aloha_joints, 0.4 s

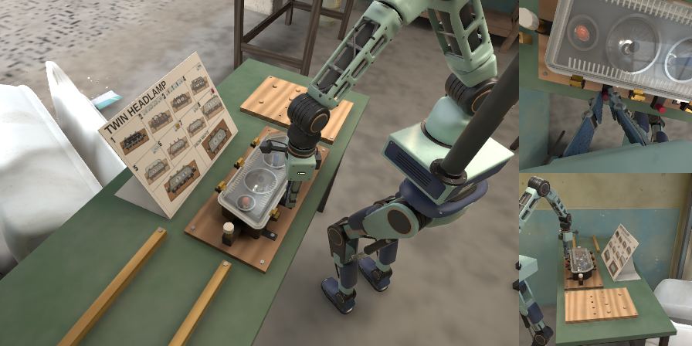R joints -68 37 19 103 -16 42 33, 96 488 77, 0 0 -100, 88 -47 0, 14. Torso joints 392. Base. Camera -310 866 765, 56 -37 -74, -49 -87 6
[-1.182, 0.647, 0.327, 1.804, -0.287, 0.739, 0.575, 0.10, 0.392, 0.000, 0.000, 0.000]

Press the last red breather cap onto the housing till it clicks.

[-1.182, 0.645, 0.327, 1.808, -0.286, 0.737, 0.576, 0.17, 0.392, 0.000, 0.000, 0.000]
